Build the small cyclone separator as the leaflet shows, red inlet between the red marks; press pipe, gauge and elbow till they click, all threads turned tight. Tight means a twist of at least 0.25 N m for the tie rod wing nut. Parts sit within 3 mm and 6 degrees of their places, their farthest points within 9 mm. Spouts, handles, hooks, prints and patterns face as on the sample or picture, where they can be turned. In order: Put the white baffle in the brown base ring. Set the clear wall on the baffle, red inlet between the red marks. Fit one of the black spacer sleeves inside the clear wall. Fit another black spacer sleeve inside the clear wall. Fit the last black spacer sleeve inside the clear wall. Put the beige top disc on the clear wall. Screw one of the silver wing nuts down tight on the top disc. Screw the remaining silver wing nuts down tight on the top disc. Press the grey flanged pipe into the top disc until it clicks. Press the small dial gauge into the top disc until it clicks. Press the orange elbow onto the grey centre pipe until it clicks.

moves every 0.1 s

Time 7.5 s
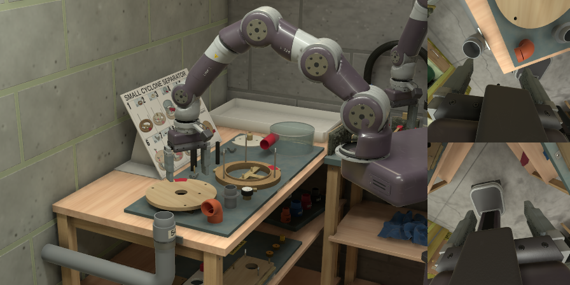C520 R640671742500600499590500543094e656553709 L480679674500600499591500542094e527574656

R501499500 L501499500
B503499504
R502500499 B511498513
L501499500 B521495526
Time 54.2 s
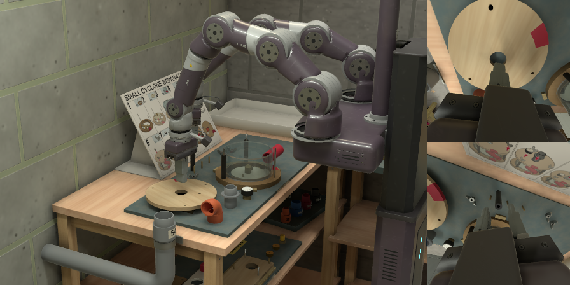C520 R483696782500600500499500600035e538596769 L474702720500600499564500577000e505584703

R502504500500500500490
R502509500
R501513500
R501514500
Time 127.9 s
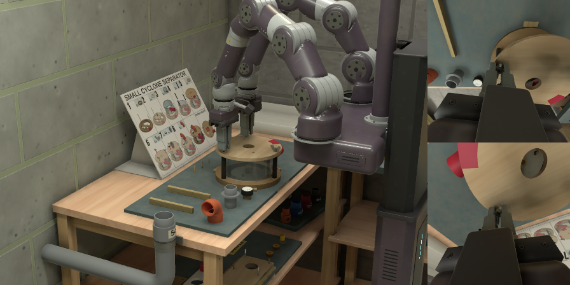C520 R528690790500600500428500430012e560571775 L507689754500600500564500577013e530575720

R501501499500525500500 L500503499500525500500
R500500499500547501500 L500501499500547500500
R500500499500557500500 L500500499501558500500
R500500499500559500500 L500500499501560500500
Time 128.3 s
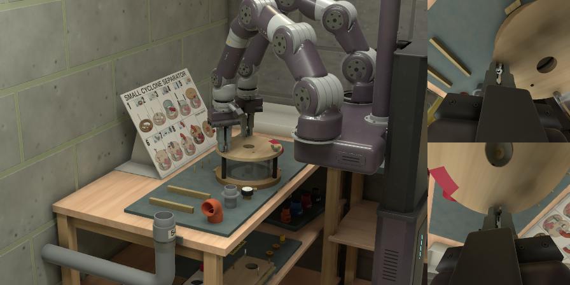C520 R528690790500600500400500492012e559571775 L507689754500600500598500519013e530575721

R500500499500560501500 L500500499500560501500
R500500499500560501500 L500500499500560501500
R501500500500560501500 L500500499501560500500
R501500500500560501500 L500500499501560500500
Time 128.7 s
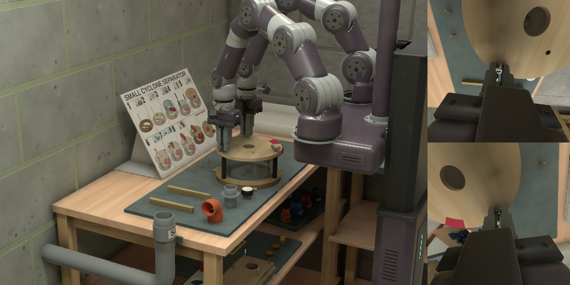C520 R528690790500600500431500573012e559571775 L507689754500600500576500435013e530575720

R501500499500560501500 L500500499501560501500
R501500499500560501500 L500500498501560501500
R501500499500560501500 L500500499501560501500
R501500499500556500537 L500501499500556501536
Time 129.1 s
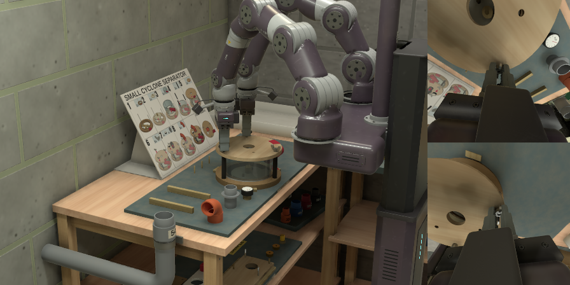C520 R528690791500600500503500600012e559571775 L507689754500600500508500400013e530575720

R501500499500535500500 L500501499500535501500
L500500499501512500500
R500499500500502501500 L500499499501502500500
R500499499500496501500 L501499499500496500500
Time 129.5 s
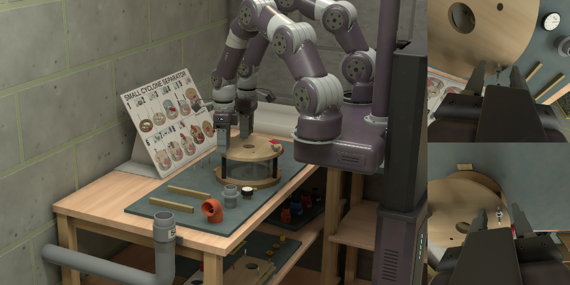C520 R528690791500600500533500594049e559572775 L507690754500600500477500403049e530576720

R500499499500475500500 L501499499500475500500
R501498499500452500500 L500498499500452500500
R501498499501442500500 L500498499500442500500
R501498499501440500500 L501498499500440500500
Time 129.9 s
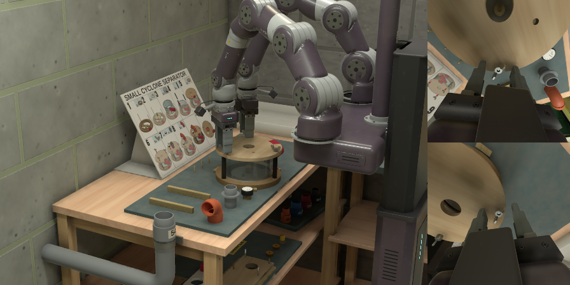C520 R528690791500600500476500597049e560571775 L507689754500600500535500406049e530576720

R501498499500440500500 L501498499500440500500
R500498499500440500500 L501498499499440500500
R500498499501440500500 L501498499499440500500
R501498499501441500500 L501499500500440500500
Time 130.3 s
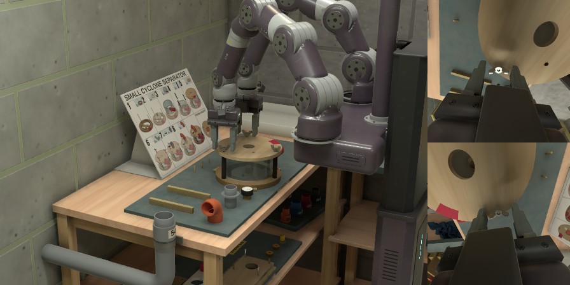C520 R528690790500600500405500531049e560571775 L507689754500600500598500480049e530575720

R501499499500441500500e501500500 L500499499500441500500e497498502
R501499499500440500500 L500498499500441499500
R501498499501440500500 L501498499500440499500
R501498499501444500500 L501499499500444500500
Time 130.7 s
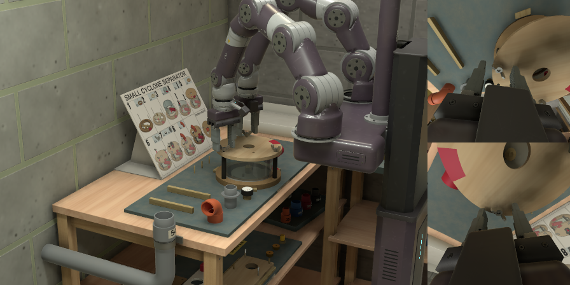C520 R528689790500600500416500446049e560571775 L507689754500600500578500563049e530575720

R501498499500465500500 L501499499500465500500
L501499499
L501499499500498500500
R500500499500500500500
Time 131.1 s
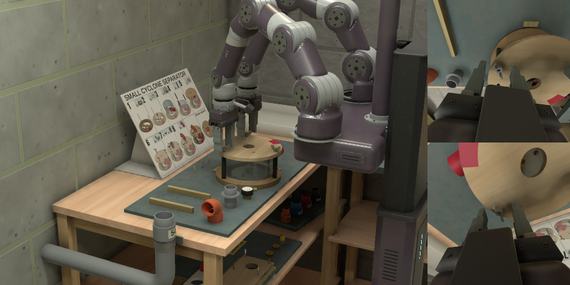C520 R528689790500600500429500430049e560571775 L507688754500600500563500578049e530574720

hold
hold
R501499499500500500460 L500499499500500500460
R501499499500500500460 L500499499500500500460
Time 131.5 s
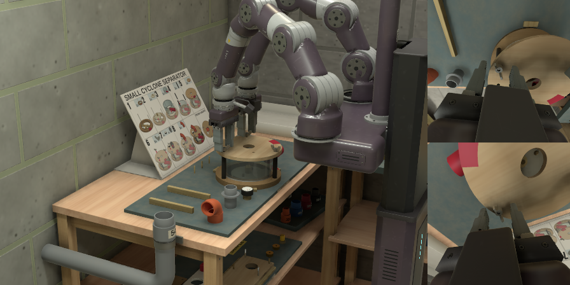C520 R528689790500600500429500429043e560571775 L507688754500600500563500578046e530574720

R501499500500500500460 L501499499500500500460
R500499500500500500487 L501500499500500500484
R500499500500505500500 L501500499500504500500
R500499500500525501500 L501500499500525500500
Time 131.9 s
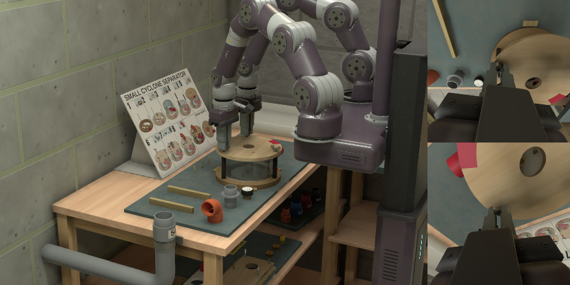C520 R528689790500600500424500435012e560571775 L507688754500600500568500573012e530575720

R500499500500547501500 L501500499500548500500
R501499500500558500500 L501500499500558500500
R501499500500560500500 L501500498501559500500
R501499500500561500500 L500500498501560500500
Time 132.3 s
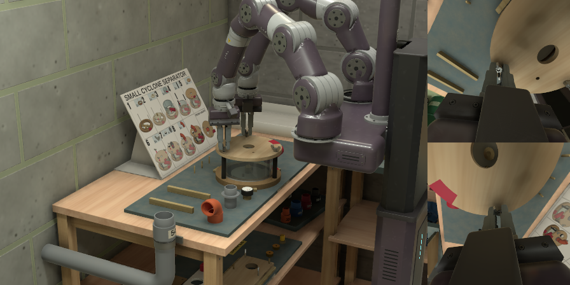C520 R528689790500600500401500513012e560571775 L507688754500600500600500497012e530575720

R501499500500561500500 L500500498500560500500
R501499500500560500500 L500500498500560501500
R501499500500560500500 L500500499500560501500
R501499499500561500500 L500500499500560501500
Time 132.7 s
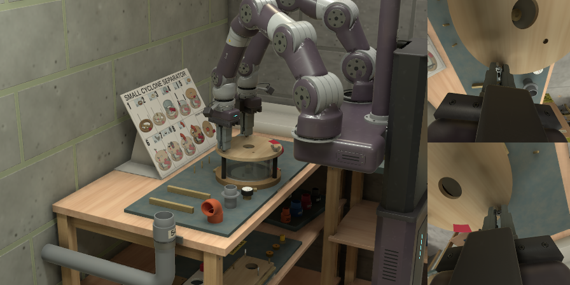C520 R528689790500600500449500586012e560571775 L507688754500600500560500420012e530575720

R501499499500561500500 L500500499501560500500
R501499499500560500500 L500500499501560500500
R501499499500555500537 L500500499501555501537
R501499499500535501500 L500500499501535501500
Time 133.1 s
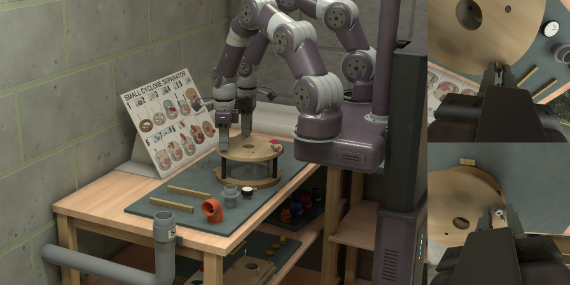C520 R528689790501600500529500596045e560571775 L507689754500600500482500402033e530575720

R501499499500513501500
hold
R500499499500496500500 L500499499500496500500
R500499499500475500500 L500499499500475500500
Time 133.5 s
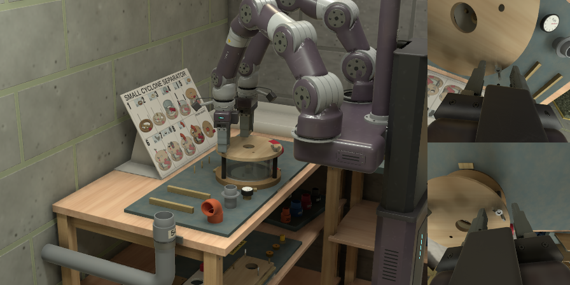C520 R528689790500600500527500596049e560571775 L507689754500600500484500401049e530575720

R501499499500452500500 L500499500500453500500
R501499499500442500500 L501499500500442500500
R501499499501440500500 L501499499500440500500
R500499500501440500500 L501499499500440500500
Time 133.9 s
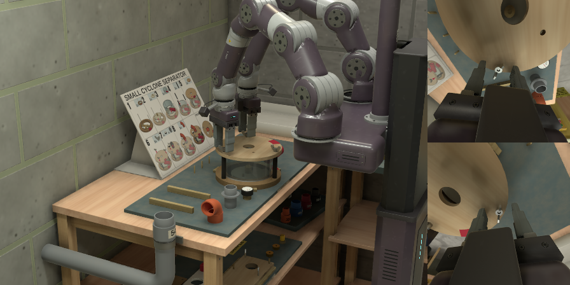C520 R528689790500600500455500589049e560571775 L507689754500600500555500416049e530575720

R500499499501440500500 L501499499499440500500
R501499499500440500500 L501499499499440499500
R501499499500440500500 L500499499500440500500
R500499499501440500500 L500499499500440500500
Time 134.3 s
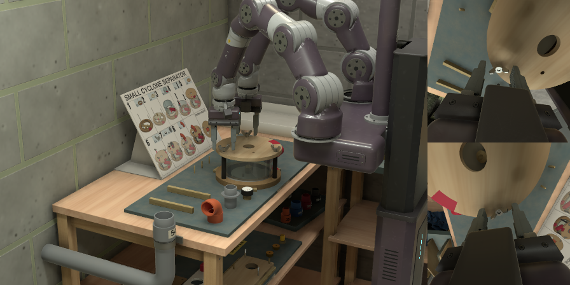C520 R528689790500600500402500520049e560571775 L507689754500600500600500491049e530575720

R501499499501440500500 L501499499500441500500
R501499499500441500500 L501499499500441500500
R501499499500445500500 L501499499500444500500
R500499499501465500500 L501499499500465500500
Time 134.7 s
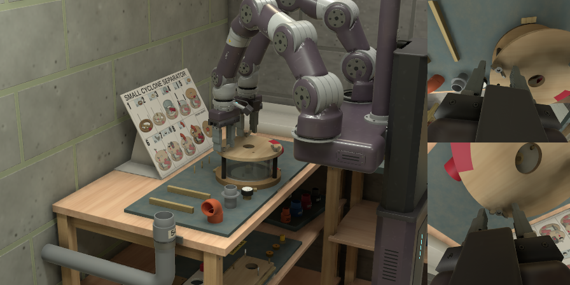C520 R528689790500600500426500433049e560571775 L507689754500600500567500575049e530575720

R500499499500487500500 L501499499500487500500
hold
hold
R501500500501501500460 L500500499500501500460
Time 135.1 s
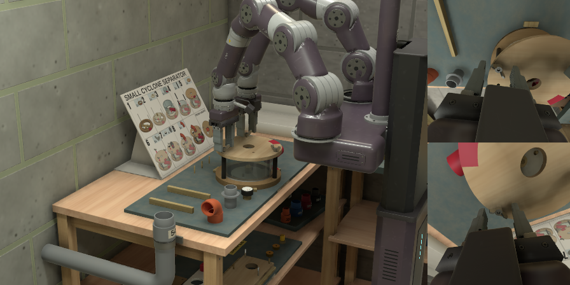C520 R528689790500600500429500430048e560571775 L507689754500600500563501578046e530575720

R501499499501500500460 L500500499500501500460
R501499499500500500466 L501499499500500500469
hold
hold
hold
